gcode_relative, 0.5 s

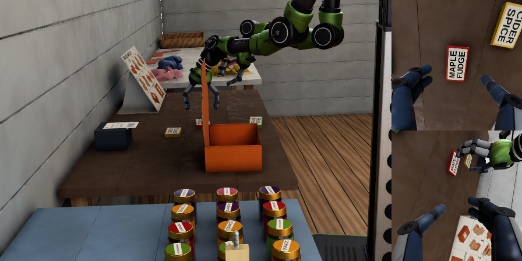R 516 -274 935, 57 57 -59, 42 42 81, 42, tips 0 -30 145, 12 29 147, -12 29 147. L 583 -72 862, 0 0 -100, 98 22 0, 91, tips 0 55 145, 12 -54 146, -12 -54 146. Base. Camera 167 1892 1326, 21 -94 -27, -98 -21 -5

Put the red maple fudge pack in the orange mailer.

T2 G91 G1 X0.6 Y-1.5 Z-52.0 A0.0 B0.0 C0.0 S73.2
T2 M100 (thumb) 0.0 -6.6 0.0
T2 M100 (index) 0.0 7.6 -0.1
T2 M100 (middle) 0.0 6.5 -0.1
